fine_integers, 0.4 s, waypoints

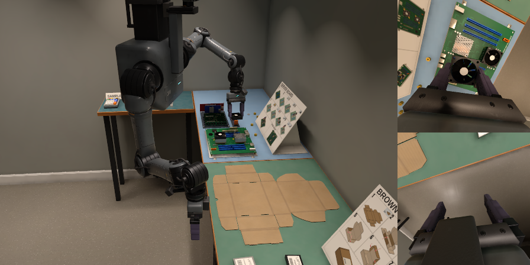R 313 -448 99, 0 0 -100, 24 -97 0, 94. L 294 396 160, 7 -20 -98, -86 -51 4, 59. Base. Camera 578 -1293 897, -25 86 -45, 96 28 -1
31324,-44775,9886,31140,3785,32,9400,29392,39645,15964,25995,-14802,2487,5890,0,0,0

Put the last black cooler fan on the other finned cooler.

31305,-44786,9898,31148,3784,34,9400,32773,35307,11568,24500,-17080,3084,5399,4,1,1
